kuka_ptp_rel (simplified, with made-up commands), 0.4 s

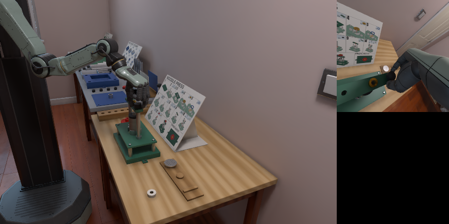R joints -51 27 87 -5 -76 4, 504 525 1012, 4 -2 -100, 70 72 2, 20, tips 17 29 149, 22 82 150, 8 54 83, -14 51 74. Torso joints 765. Base. Camera 1431 277 1397, -84 36 -40, 38 93 3

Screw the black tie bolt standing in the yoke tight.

PTP_REL {A1 -0.02, A2 -0.02, A3 0.05, A4 -0.02, A5 -0.02, A6 0.01}
GRIP(2.2)
SET_thumb({thumb_x -12.5, thumb_y 12.8, thumb_z -0.6})
SET_index({index_x 13.2, index_y -12.0, index_z -1.3})
